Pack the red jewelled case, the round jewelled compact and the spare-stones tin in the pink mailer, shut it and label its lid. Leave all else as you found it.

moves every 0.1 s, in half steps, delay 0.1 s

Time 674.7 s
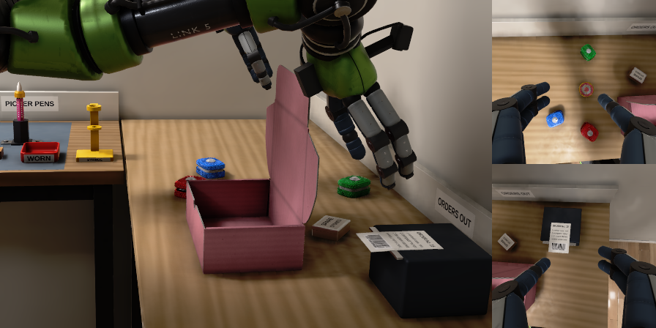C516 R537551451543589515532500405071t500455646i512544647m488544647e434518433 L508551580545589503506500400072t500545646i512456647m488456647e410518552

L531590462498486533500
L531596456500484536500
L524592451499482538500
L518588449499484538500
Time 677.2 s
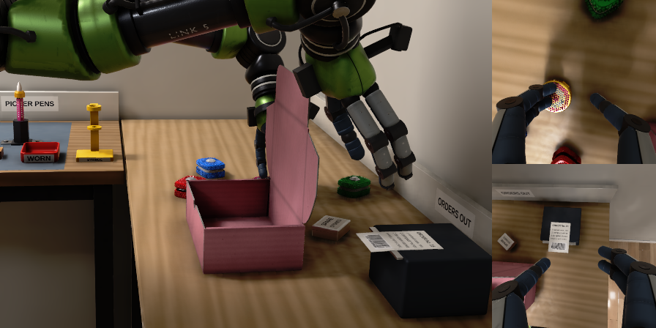C516 R537552451543589515532501405071t500455646i512544647m488544647e434518433 L515594568509599509521507402052t500532646i512466647m488461645e429513554

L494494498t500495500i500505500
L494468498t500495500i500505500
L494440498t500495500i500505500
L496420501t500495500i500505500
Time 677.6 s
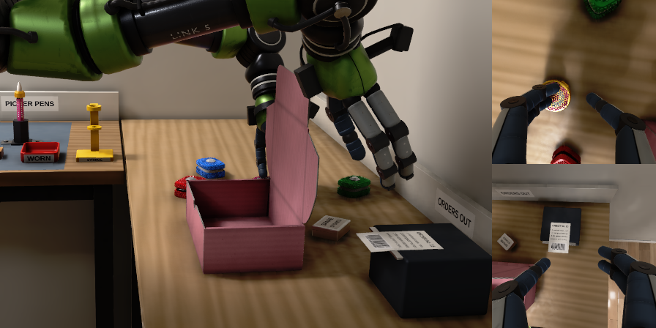C516 R537552451542589515532500405071t500455646i512544647m488544647e434518433 L515593568509599507521506402044t500526646i512471647m488460646e428513554

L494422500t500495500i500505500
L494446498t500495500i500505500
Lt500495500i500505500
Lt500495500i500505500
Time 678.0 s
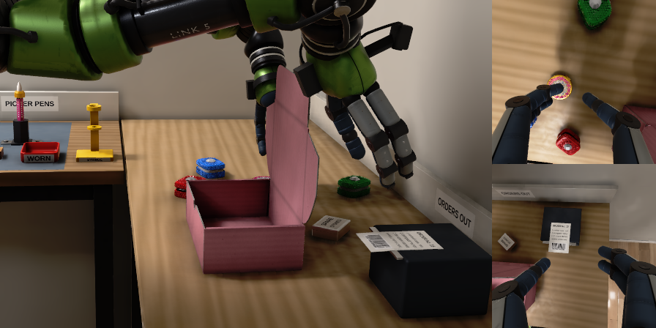C516 R537551451543589515532500405071t500455646i512544647m488544647e434518433 L515582568510599506521504402035t500521646i512477647m488460647e425515553

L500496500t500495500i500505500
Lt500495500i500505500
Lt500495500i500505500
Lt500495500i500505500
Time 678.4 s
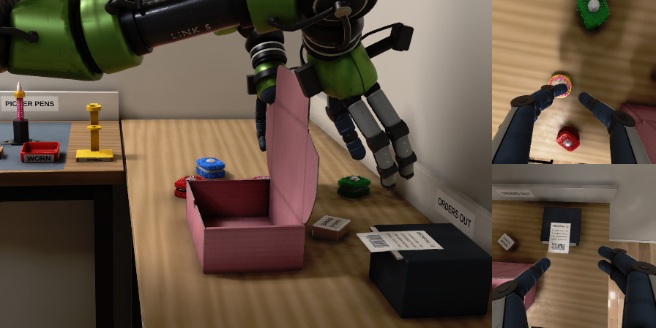C516 R537552451543589515532500405071t500455646i512544647m488544647e434518433 L515581568510599506520504402026t500515646i512482647m488460647e425514553

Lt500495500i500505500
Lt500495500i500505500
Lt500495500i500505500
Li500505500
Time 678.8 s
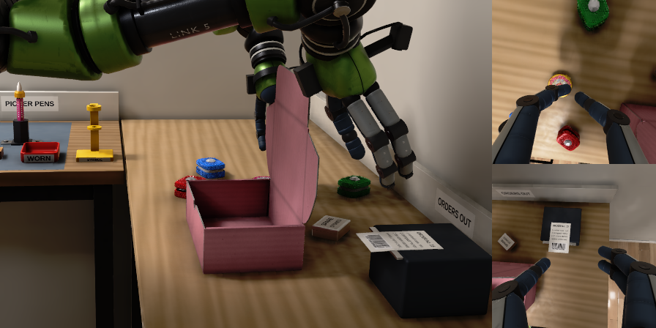C516 R537551451543589515532500405071t500455646i512544647m488544647e434518433 L515580568510599506521504402019t500510646i512487647m488460647e424515553

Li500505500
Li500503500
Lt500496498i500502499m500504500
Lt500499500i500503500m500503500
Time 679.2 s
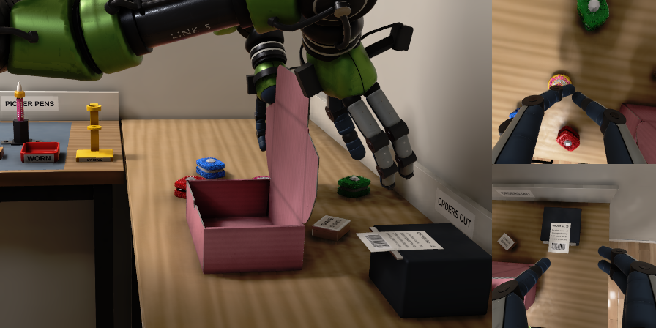C516 R537552451543589515532500405071t500455646i512544647m488544647e434518433 L515580568510599506520504402012t500505646i512493647m488460647e424514553

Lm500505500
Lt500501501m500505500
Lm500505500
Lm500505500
